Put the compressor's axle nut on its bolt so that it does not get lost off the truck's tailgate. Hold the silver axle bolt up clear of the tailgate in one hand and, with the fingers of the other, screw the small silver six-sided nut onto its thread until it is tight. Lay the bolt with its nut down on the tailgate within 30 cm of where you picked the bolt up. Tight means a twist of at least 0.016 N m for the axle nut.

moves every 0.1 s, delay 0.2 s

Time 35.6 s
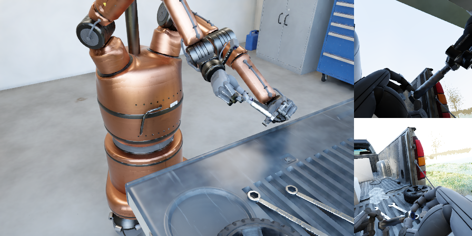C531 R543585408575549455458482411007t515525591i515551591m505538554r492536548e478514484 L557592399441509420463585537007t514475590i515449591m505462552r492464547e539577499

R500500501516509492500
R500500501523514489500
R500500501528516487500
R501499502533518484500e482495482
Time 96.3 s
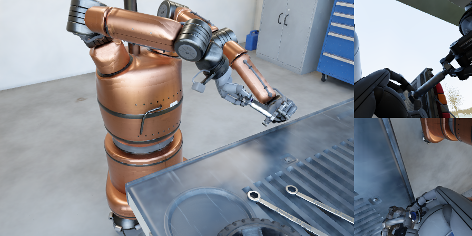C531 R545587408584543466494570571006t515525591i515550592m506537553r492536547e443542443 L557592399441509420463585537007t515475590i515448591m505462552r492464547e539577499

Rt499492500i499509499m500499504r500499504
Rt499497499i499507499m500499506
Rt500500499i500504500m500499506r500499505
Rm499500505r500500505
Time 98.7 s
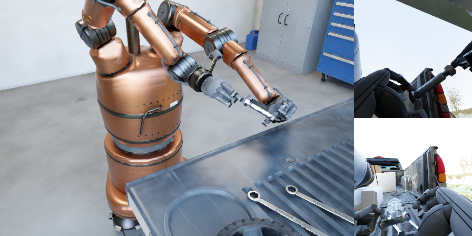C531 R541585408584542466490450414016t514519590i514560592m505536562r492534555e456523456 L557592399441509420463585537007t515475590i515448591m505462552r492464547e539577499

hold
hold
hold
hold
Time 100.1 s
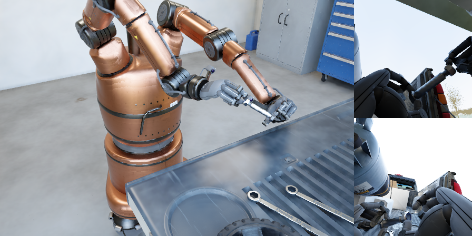C531 R542586407584542466506430429013t514522590i514558592m505536562r492534555e457526455 L557592399441509420463585537007t515475590i515448591m505462552r492464547e539577499

Rt500497500i501495500
Rt500498500i500498500
Rt501502499i500498498m500500499
Rt501506498i501496497m500500498r500500498
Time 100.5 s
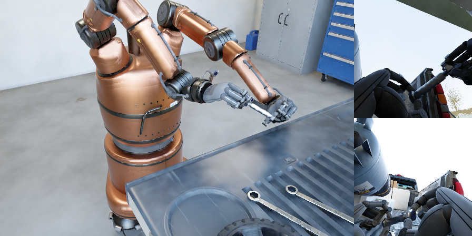C531 R544587406585541467506430428008t514524591i515552592m505536562r492534555e458528454 L557592399441509420463585537007t515475590i515448591m505462552r492464547e539577499

Rt501507497i501494496m500500497
Ri501494497r500500497
Rt500506498i501493497m500500497
R500500501503501499500r500500498
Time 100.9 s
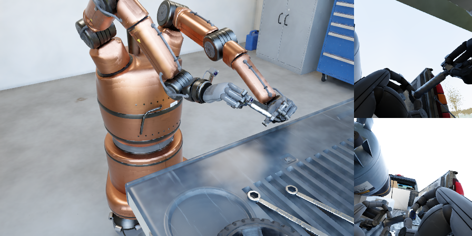C531 R544587406585541467506430428006t515524590i515550591m505536561r492534554e458528454 L557592399441509420463585537007t515475590i515448591m505462552r492464547e539577499

R500500501519509493500m500500497r500500498
R500500500535517487500r500500498
R500501501543520484500
R499501502545521483500m500500498r500500498
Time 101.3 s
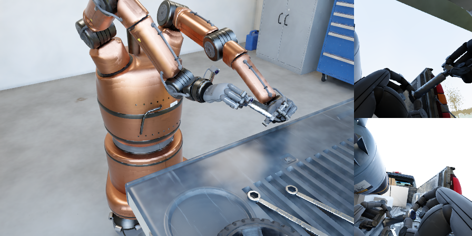C531 R544587406585541467498439421006t515525590i515550591m505536557r492534551e458527455 L557592399441509420463585537007t515475590i515448591m505462552r492464547e539577499

R499501502545522483500
R500501502545522483500
R500501503545521484500m500501498r500501498e492495500
R500501502545521484500
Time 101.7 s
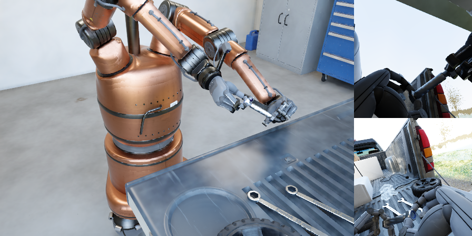C531 R544588406585541467466494406006t515525590i515550591m505536555r492534549e456523457 L557592399441509420463585537007t515475590i515448591m505462552r492464547e539577499

R500501501545522483500
R500500502546522483500
R500501503546521483500r500501499
R500501502546521483500e486526479
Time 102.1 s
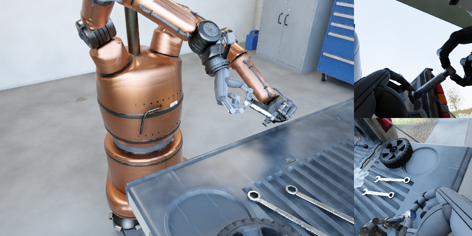C531 R544588407585541466447566447006t515525590i515550591m505537553r492535547e452522456 L557592399441509420463585537007t514475590i515448591m505462552r492464547e539577499

R500500502545521483500
R500500501545522483500
R501499501545522483500
R500499501542520484500
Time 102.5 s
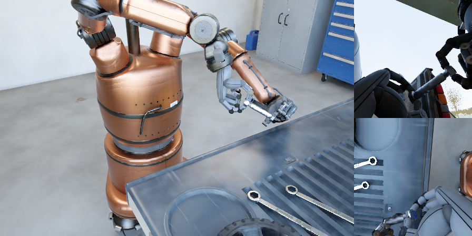C531 R545588408585541467463591517006t515525590i515550591m505537553r492536546e447531448 L557592399441509420463585537007t514475590i515448591m505462552r492464547e539577499

R500499501527512490500
R500499501510504496500
hold
R500500501
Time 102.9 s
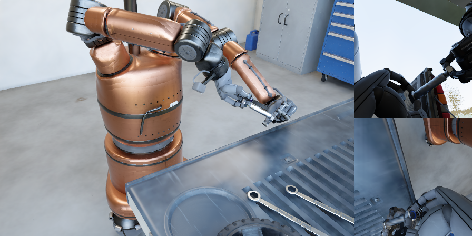C531 R545588408584542466493570571006t515525590i515550591m505537553r492536546e443543442 L557592399441509420463585537007t514475590i515448591m505462552r492464547e539577499

hold
hold
hold
R500501501
hold
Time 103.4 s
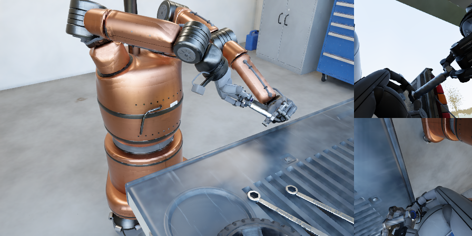C531 R545588408585541467494570571006t515525590i515550591m505537553r492536546e442543442 L557592399441509420463585537007t514475590i515448591m505462552r492464547e539577499

hold
hold
Rt500503499i501496499
Rt500499500i500499500
Rt500498500i500502500
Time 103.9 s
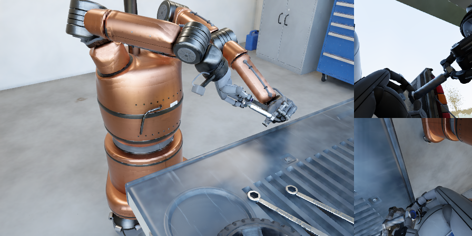C531 R545588408585541467494570571006t515525590i515550591m505537553r492536546e442543442 L557592399441509420463585537007t514475590i515448591m505462552r492464547e539577499

Rt499495500i499504499
Rt499493501i499509499m500500502r500499502
Rt499494500m500500505r500498505
Rt500497500i499505500m500499506r500497505
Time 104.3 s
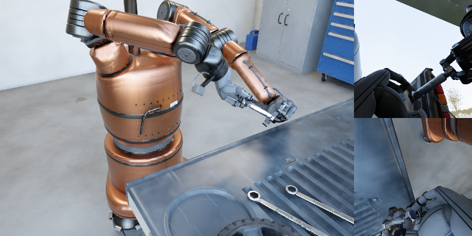C531 R545588408585541467494570571011t514522590i515553591m505537553r492536546e442543442 L557592399441509420463585537007t514475590i515448591m505462552r492464547e539577499

Rt500501500m500499506r500499505
Rm500500504r500500504
Rm500500503r500501504
R497498501495497502500
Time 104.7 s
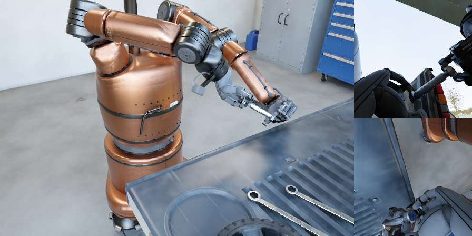C531 R545588408585541467494570571018t514518590i514560591m505536559r492533552e442543442 L557592399441509420463585537007t514475590i515448591m505462552r492464547e539577499

R493496503485493505500r500500501
R491496504473487510500
R491497503461482515500
R494498501454479517500
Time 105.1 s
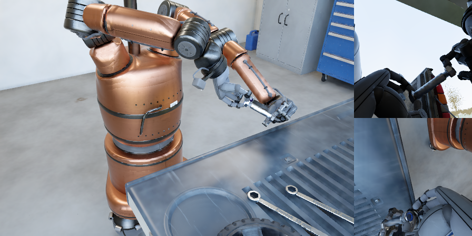C531 R543588409585541467485579559016t514519591i514560591m505536562r492534555e442540443 L557592399441509420463585537007t514475590i515448591m505462552r492464547e539577499

R497498500452478517500
R499499500452477518500
R499499499452478518500
R499499498452478518500e515484517
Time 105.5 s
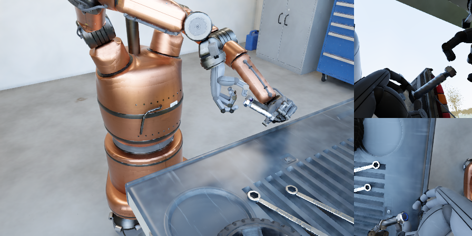C531 R541587409585540467454588490016t514519591i514560591m505536562r492534555e444526451 L557592399441509420463585537007t514475590i515448591m505462552r492464547e539577499

R499499498452478518500
R500498497451477518500
R501497498451477518500
R501497499451477517500e507512494
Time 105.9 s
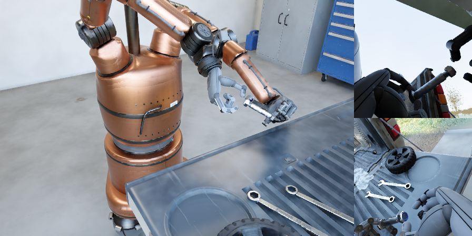C531 R540587408585541467450542424016t514519591i514560591m505536562r492534555e451518458 L557592399441509420463585537007t514475590i515448591m505462552r492464547e539577499

R501497500452477517500
R501497499452477518500
R501497499451477518500
R500498501462482513500
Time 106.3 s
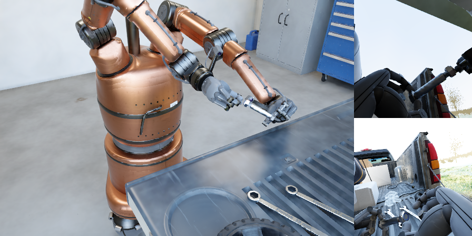C531 R541586407585541467480467408016t514519591i514560591m505536562r492534555e454522457 L557592399441509420463585537007t514475590i515448591m505462552r492464547e539577499

R500499501481491506500
hold
hold
hold
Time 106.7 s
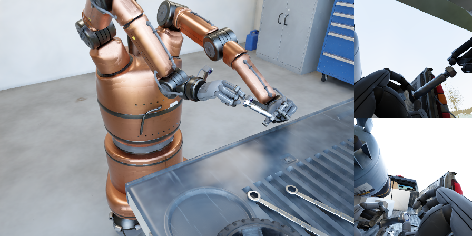C531 R541586407585540467506430429016t514519591i514560591m505536562r492534555e456526454 L557592399441509420463585537007t514475590i515448591m505462552r492464547e539577499

hold
hold
R500499500
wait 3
R503501499t501505500i501496501
R507503498499501499500
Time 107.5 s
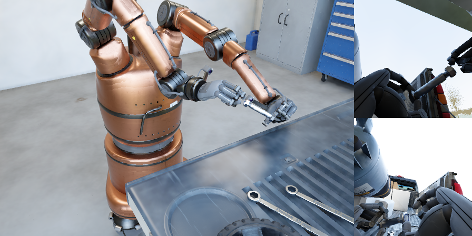C531 R541586407586540467506430429016t514519591i514560591m505536562r492534555e456526454 L557592399441509420463585537007t514475590i515448591m505462552r492464547e539577499

R508504498i501495500
R507503498i500495500
R504501499t500501500i500495500
Rt499497500i500495500
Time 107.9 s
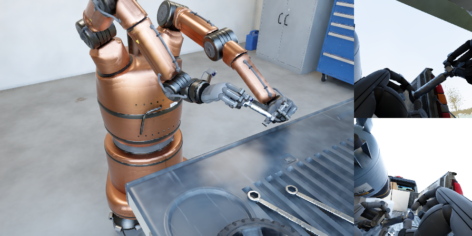C531 R543587406586539466505429429009t514524591i515555592m505536562r492534555e458528454 L557592399441509420463585537007t514475590i515448591m505462552r492464547e539577499

Ri501495500
Rt500501499i500498499
Rt501505498i501497497m500500499r500500499
Rt501508497i501495496m500500497r500500497
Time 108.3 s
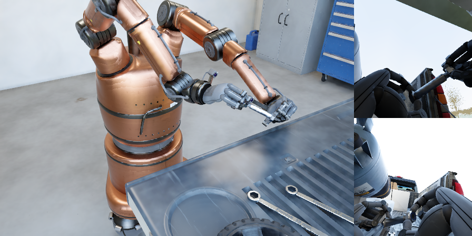C531 R544587406586539466505429429009t514522591i515550592m505536562r492534555e458529454 L557592399441509420463585537007t514475590i515448591m505462552r492464547e539577499

hold
Rt500507498i501493497m500500497
R499499500503502499500m500500497r500500498
R499500500519509493500r500500498
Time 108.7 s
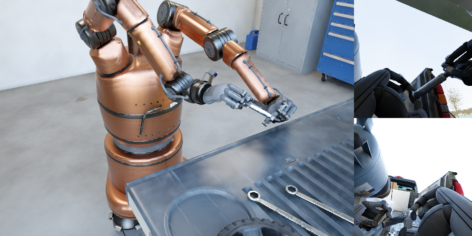C531 R544587406586539466505429429006t515525590i515550591m505536559r492534553e458529454 L557592399441509420463585537007t514475590i515448591m505462552r492464547e539577499

R500500500536516486500m500500497r500500498
R500501501544520483500
R499501502545521483500m500500498r500500498
R499501502545521483500
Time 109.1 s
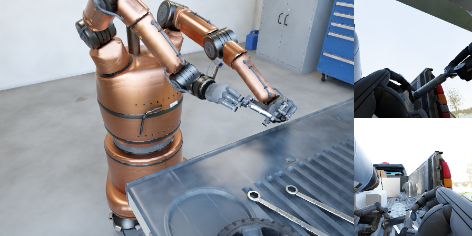C531 R544587406586539466484459410006t514525590i515550592m505536556r492534550e457527454 L557592399441509420463585537007t514475590i515448591m505462552r492464547e539577499

R500501502545521483500m500501498r500501498
R500501502546521483500
R500501503546520483500e490498497
R500500502546520482500
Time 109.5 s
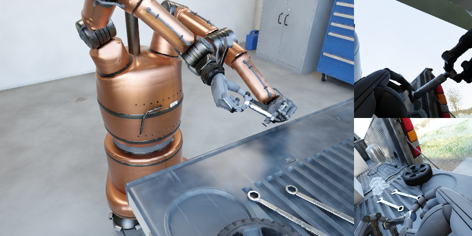C531 R544588406585539466453529416006t514525591i515550592m505537554r492534548e455523457 L557592399441509420463585537007t514475590i515448591m505462552r492464547e539577499

R500501502545521483500r500501499
R500501502546521483500
R500501503546520483500
R500500502546520482500
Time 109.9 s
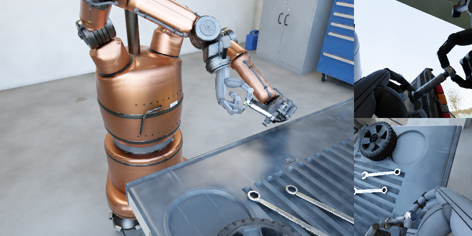C531 R544588407585539465451582471006t514525591i515550591m505537553r492535547e450523454 L557592399441509420463585537007t514475590i515448591m505462552r492464547e539577499

R500499501546520482500
R501499501546520483500
R501499501542519484500
R500499501527512489500
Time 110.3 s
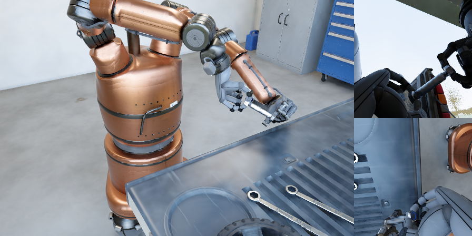C531 R545588407585539466477587543006t514525591i515550591m505537553r492536547e445535446 L557592399441509420463585537007t514475590i515448591m505462552r492464547e539577499

hold
hold
hold
R500500500
